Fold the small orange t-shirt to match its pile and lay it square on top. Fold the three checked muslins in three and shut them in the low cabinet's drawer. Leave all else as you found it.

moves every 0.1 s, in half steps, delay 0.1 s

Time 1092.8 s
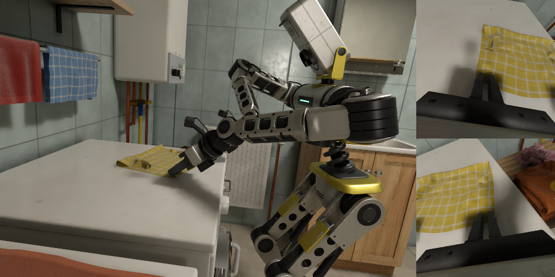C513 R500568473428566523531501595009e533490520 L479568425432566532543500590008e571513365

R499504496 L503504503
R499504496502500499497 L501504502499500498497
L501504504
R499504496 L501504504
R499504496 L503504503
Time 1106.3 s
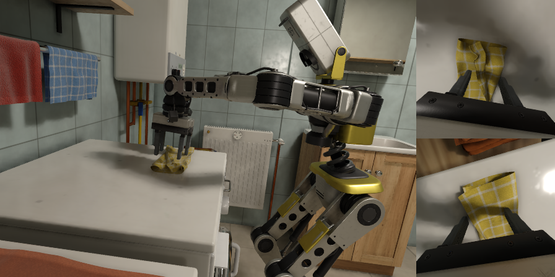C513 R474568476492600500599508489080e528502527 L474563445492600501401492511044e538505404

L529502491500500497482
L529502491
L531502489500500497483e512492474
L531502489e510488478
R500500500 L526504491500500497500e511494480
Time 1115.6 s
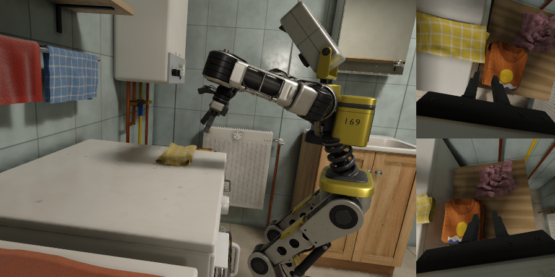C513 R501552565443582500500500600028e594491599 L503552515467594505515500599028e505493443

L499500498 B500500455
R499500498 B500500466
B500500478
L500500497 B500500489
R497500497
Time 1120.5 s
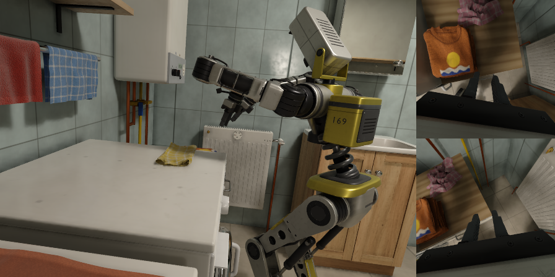C513 R546552606449582524542500591028e648491596 L527552560472594519556500583028e498493497

B500500421
B500500423
B500500426
R500500500 B500500430
B500500436
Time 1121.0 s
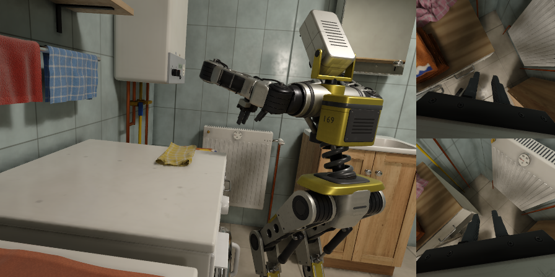C513 R587552622458582539568500573028e678491583 L555552584479594527579500562028e506493530

B500500443
B500500452
B500500461
R497500500 L497500500 B500500471
B500500482
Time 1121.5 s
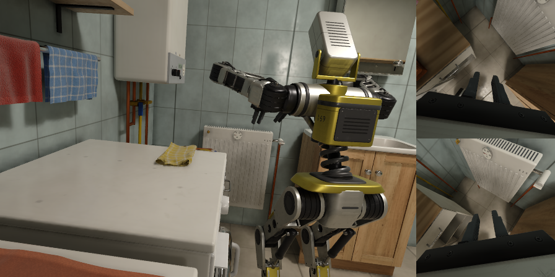C513 R610552625465582545579500561028e694491571 L572552593484594530588500548028e516493549

R497500500 L497500500
L499500498 B503500507
B507500521
R497500503 B512500535
R496500501 L497502500 B517501547
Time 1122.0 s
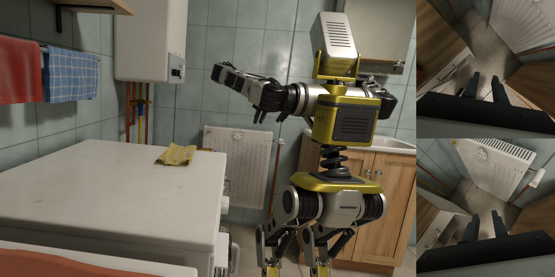C513 R607552627464582544578500562028e689491577 L569552594483594529587500550028e512493546

B521501557
B524501565
L498500501 B526502571
B527502573
R497500500 B526502572
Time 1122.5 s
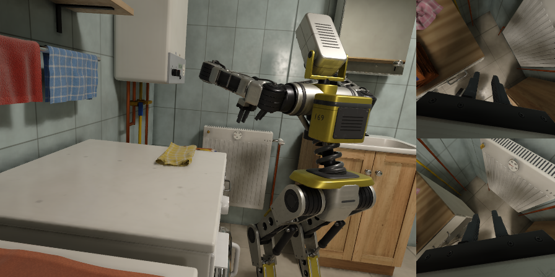C513 R571552633455582535561500579028e661491605 L542552592477594525573500569028e498493531

B524501569
B522501562
R502500499 B519501553
B515501541
B510501528
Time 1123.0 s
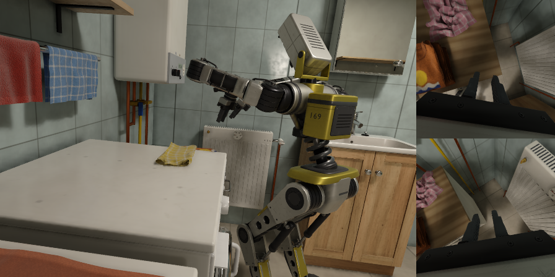C513 R535552629449583523541500591028e632491623 L517553583472594519555500584028e488493515

R503498500 L503498500 B505500513
R504498502 B501500509
B499500518
R499500498 B499500535
B500500551
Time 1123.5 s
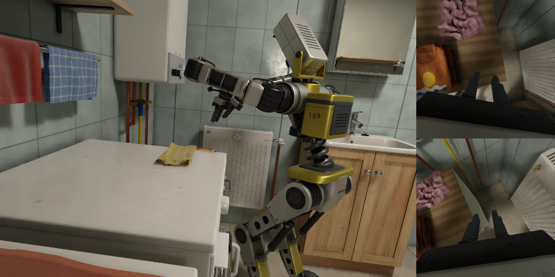C513 R526552625447582519535500594028e623491625 L511552578470594516549500587028e488493507

L499502498 B501500561
R497500500 B501500567
L499500498 B500500567
B500500563
B500500554
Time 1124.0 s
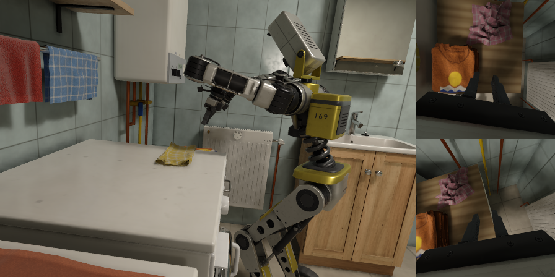C513 R501552603444582506512500599028e595491625 L498553553467594509527500596028e492493478

B500500541
R501500502 L501500502 B500500525
hold
R503500503 L501500504
hold
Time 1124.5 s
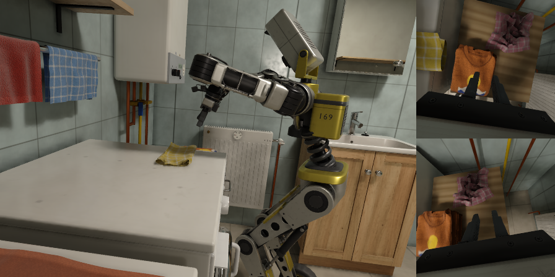C513 R492552591443582501501500600028e586491624 L494552541467594506516500599028e496493469

hold
hold
R479524503501500504500 L474520507500498500500
R456548507499498508500 L445538513
R446562508499498508500 L434548515500498497500
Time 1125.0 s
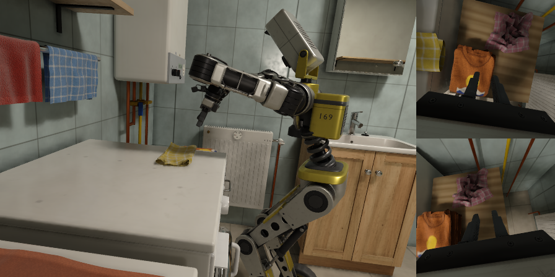C513 R488557592441581500501500600028e583495623 L489556543467594505515500599028e495495470

R448558508501500510500 L437546515502496499500
R450558506501498510500 L438544514500496500500
R448558508501498510500 L437544515500496500500
R448558508501498510500 L437546515
R450556506499498511500 L440548513500496497500
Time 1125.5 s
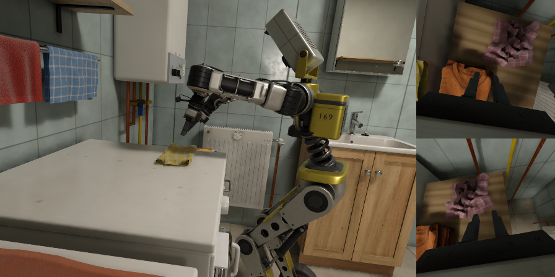C513 R475572594435576500499500600028e574508618 L473568547468595504512500599028e493503474

R456556507499496511500e475546474 L458560510499496490500
R461556507501494510500 L477572507499496480500
R466556506501494510500 L484578503497496476500e501540528
R467556505499494511500 L487576503499496477500
R476550503499496508500 L491566502499498480500
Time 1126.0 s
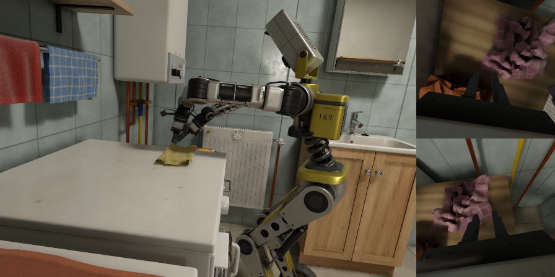C513 R463588595428569496494500600028e568522610 L464588549485599501508500600028e494514482

R486544502500498506500 L497554500498500483500
R490538501501500504500 L500546500500500484500
R492536499501500504500 L500542500501500486500
R493522501 L498526501501500492500
L500510500
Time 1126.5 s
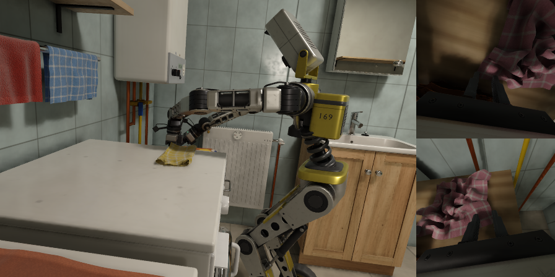C513 R461598596425566495493500600028e566531605 L463600549498600500508500600028e495523487

R500500500
hold
hold
hold
hold
R498504501 L500502500
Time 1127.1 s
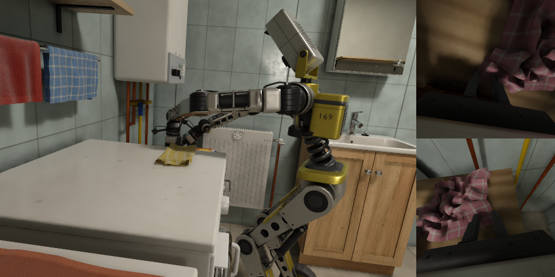C513 R460598596425566495493500600028e566531605 L463600549498600500508500600028e495523487

R498506501 L500506500
R500508500 L500508500
R500508500 L500508500498502501500
R500508500 L500506500
R500506500 L500504500
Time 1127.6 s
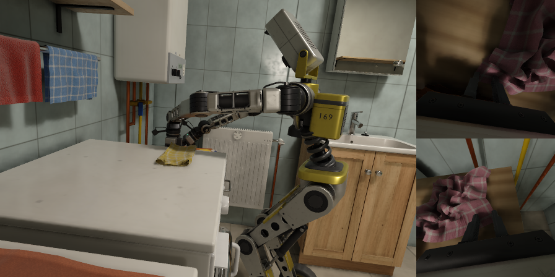C513 R460600596425566495493500600028e566532604 L463602549498600500509500600028e496524488

L500504500
L500502500
hold
R502504499499500498496 L500502500499500498496
hold
hold
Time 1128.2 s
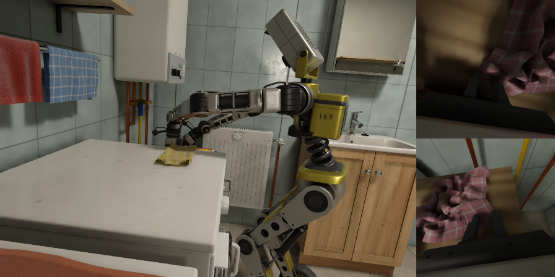C513 R460600596425566495493500600024e566533604 L463602549498600499509501600028e496524489

hold
hold
hold
hold
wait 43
R502504499502500499496 L500502500500500500496
